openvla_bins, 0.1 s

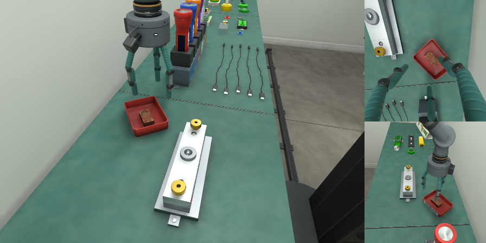R -83 -98 614, -2 75 66, -92 24 -31, 95. Camera 462, 2 -75 -66

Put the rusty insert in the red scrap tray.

128 127 127 127 128 129 220
